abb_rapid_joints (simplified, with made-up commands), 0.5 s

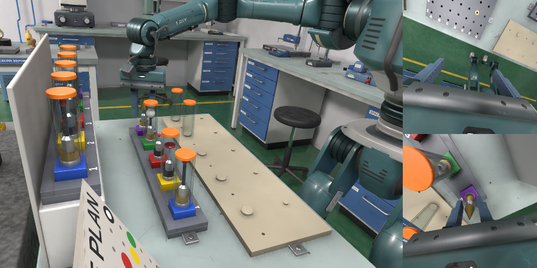R joints 91 50 -107 70 -84 75 139, 543 -381 929, -1 0 -100, 86 -50 0, 31. L joints -25 130 41 117 126 -82 47, 371 250 1159, 0 0 -100, 0 -100 0, 110. Torso joints 441. Base. Camera 794 304 1213, -49 -76 -42, -86 51 8
T_ROB_R: MoveAbsJ [91.0,50.4,-106.9,70.2,-83.9,75.4,139.2], v10, fine, tool0;
T_ROB_R: g_MoveTo 31.4;
T_ROB_L: MoveAbsJ [-25.5,130.3,41.1,116.5,125.8,-81.6,46.8], v10, fine, tool0;
T_ROB_L: g_MoveTo 110.0;
Set_torso [440.6];
Set_base [0.0,0.0,0.0];

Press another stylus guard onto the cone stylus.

T_ROB_R: MoveAbsJ [93.2,51.1,-106.3,71.3,-83.7,77.9,139.4], v20, fine, tool0;
T_ROB_R: g_MoveTo 32.0;
T_ROB_L: MoveAbsJ [-25.4,130.2,41.0,116.6,125.8,-81.6,46.8], v10, fine, tool0;
Set_base [-0.1,0.0,0.0];
